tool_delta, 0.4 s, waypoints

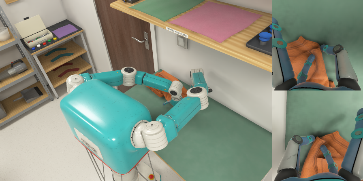R 254 1080 1015, 4 100 1, -98 4 -22, 22, tips 0 -18 123, 96 0 108, 0 18 122, -94 0 110. L 122 1080 937, 7 99 12, -46 14 -87, 23, tips 0 18 123, 96 0 108, 0 -18 123, -96 0 108. Base. Camera 1895, -10 68 73, 99 14 0

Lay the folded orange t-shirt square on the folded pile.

R500499502500500500489t500507500i500500500m500494500r498500498 L500501503500500500487t500494501i500500501m500508500r500500500 B500500500
